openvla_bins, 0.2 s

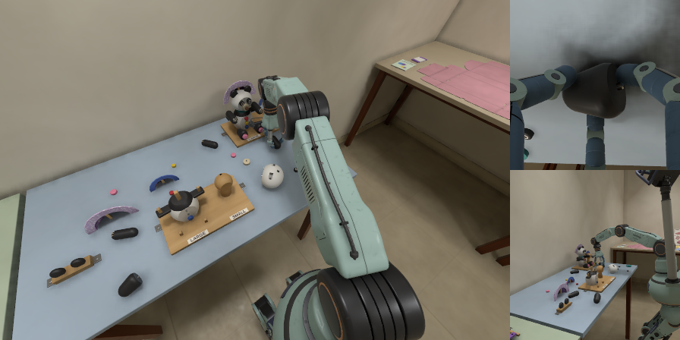R 89 -130 927, 14 72 68, 34 -68 65, 41, tips 0 -27 147, 26 15 147, -25 15 147. Base. Head -31 52. Camera 675, 0 -62 -79

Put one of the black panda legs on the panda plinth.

128 128 128 128 128 128 44 128 133 125 120 123 124 135 124 124 128 128 128 128 128
